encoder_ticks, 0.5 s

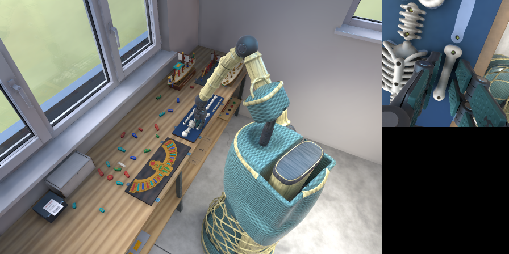R joints 140 2 17 121 -32 -24 109, 612 -98 26, 0 0 -100, -93 -38 -1, 23. Torso joints 524. Base. Camera -313 748 1348, 52 -43 -73, -63 -78 1
3646,2076,2241,3426,1687,1775,3288,23,524,0,0,2048

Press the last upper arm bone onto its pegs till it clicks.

3669,2087,2249,3427,1697,1750,3279,23,524,0,0,2048
